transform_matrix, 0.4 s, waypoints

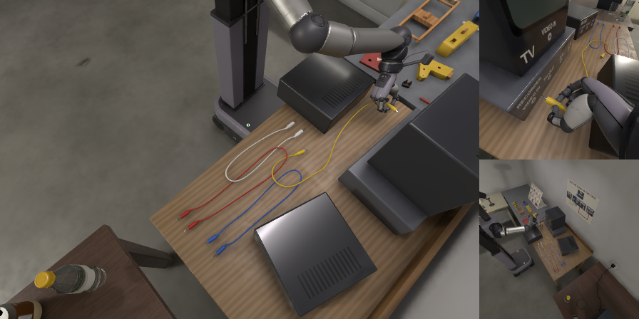R 593 -71 846, 61 15 -78, -12 -95 -28, 2, tips 15 28 91, 15 47 92, 5 37 53, -9 36 47. Base. Camera 584 -742 1560, -28 28 -92, 73 68 -2
matrix: 0.781 -0.118 0.614 0.593 -0.261 -0.954 0.149 -0.071 0.568 -0.277 -0.775 0.846; gripper: 0.002; thumb: 0.015 0.028 0.091; index: 0.015 0.047 0.092; middle: 0.005 0.037 0.053; ring: -0.009 0.036 0.047
base: 0.000 0.000 0.000

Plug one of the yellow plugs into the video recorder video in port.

matrix: 0.780 -0.118 0.614 0.596 -0.260 -0.954 0.147 -0.072 0.569 -0.274 -0.775 0.838; gripper: 0.000; thumb: 0.015 0.035 0.087; index: 0.016 0.040 0.088; middle: 0.005 0.037 0.054
